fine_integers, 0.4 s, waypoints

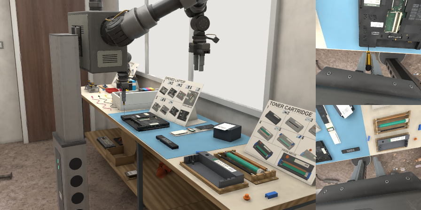R 449 -291 1241, 0 0 -100, 0 -100 0, 30. L 363 425 955, 0 0 -100, -21 -98 0, 14. Base. Camera -498 -1609 1457, 47 85 -24, 88 -48 0
44908,-29082,124147,31408,-78,17,2990,36269,42451,95499,-31190,3350,-58,1356,0,0,0

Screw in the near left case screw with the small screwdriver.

44925,-29061,124155,31407,-79,16,2990,36344,42713,95181,-26102,17508,-13,0,-2,3,-2
